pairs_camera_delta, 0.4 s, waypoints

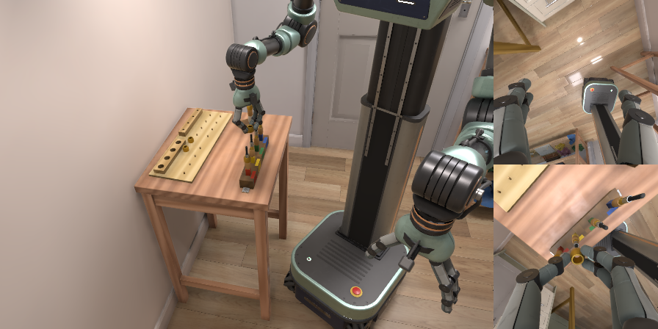R 8 -123 1173, 9 75 66, 80 -45 40, 14, tips 0 -16 146, 12 15 147, -12 16 146. L 292 201 661, 6 76 65, -72 -42 56, 126, tips 0 75 145, 12 -74 147, -12 -74 147. Base. Camera 850, -6 -76 -65

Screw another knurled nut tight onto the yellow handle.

R: position x=+3 y=+12 z=+10 rotation rx=-0.5 ry=-0.4 rz=-1.4 grip=-14 thumb thumb_x=+0 thumb_y=+8 thumb_z=-3 index index_x=+0 index_y=-8 index_z=-3 middle middle_x=+0 middle_y=-6 middle_z=-2 | L: position x=+0 y=+0 z=+0 rotation rx=-0.1 ry=+0.0 rz=+0.0 | base forward=+0 left=+0 turn_left=+0.0
